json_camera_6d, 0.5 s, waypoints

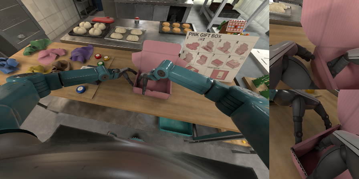R 40 -17 606, -31 76 57, -27 -65 71, 96, tips 16 -14 122, 16 103 125, 3 107 125. L -1 -80 636, 77 50 39, -19 77 -61, 96, tips 13 14 122, 20 -99 126, 4 -106 125. Base. Camera 541, 0 -55 -83
{"right": {"position": [0.040, -0.017, 0.606], "rotation": [-0.913, -0.066, -0.402, -0.268, -0.647, 0.714], "gripper": 0.096, "thumb": [0.016, -0.014, 0.122], "index": [0.016, 0.103, 0.125], "middle": [0.003, 0.107, 0.125]}, "left": {"position": [-0.001, -0.080, 0.636], "rotation": [0.608, -0.401, -0.686, -0.185, 0.768, -0.613], "gripper": 0.096, "thumb": [0.013, 0.014, 0.122], "index": [0.020, -0.099, 0.126], "middle": [0.004, -0.106, 0.125]}, "base": [0.000, 0.000, 0.000]}

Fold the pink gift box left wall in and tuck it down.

{"right": {"position": [0.034, -0.019, 0.604], "rotation": [-0.901, -0.031, -0.432, -0.303, -0.668, 0.680], "gripper": 0.096, "thumb": [0.014, -0.010, 0.124], "index": [0.029, 0.109, 0.123], "middle": [0.004, 0.106, 0.125]}, "left": {"position": [0.005, -0.077, 0.635], "rotation": [0.607, -0.396, -0.689, -0.195, 0.766, -0.612], "gripper": 0.087, "thumb": [0.020, 0.008, 0.124], "index": [0.024, -0.096, 0.126], "middle": [0.004, -0.106, 0.126]}, "base": [0.000, 0.000, -0.001]}
